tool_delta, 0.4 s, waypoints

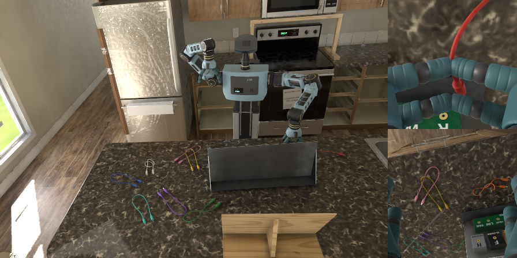R 43 696 1643, 0 100 0, 97 0 -24, 112, tips 19 -66 131, 19 66 131, -19 66 131, -19 -66 131. L 505 1036 1346, 2 100 -1, 100 -2 -3, 0, tips 19 4 107, 19 -5 107, -19 -5 105, -19 5 104. Base. Camera 1146, -5 54 84, 100 8 0

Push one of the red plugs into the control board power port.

R500500500500500500500 L461479546501501496501t500487489i500518483m500513488r500487489 B500500500
